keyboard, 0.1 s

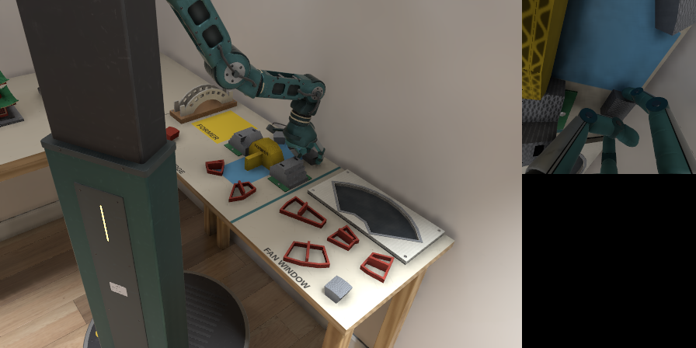R 188 743 1094, 33 91 24, 74 -41 54, 46, tips 0 30 107, 28 16 157, -28 16 157. Base. Camera 759, 4 60 80, 100 -6 0

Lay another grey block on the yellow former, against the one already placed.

> r6 x15
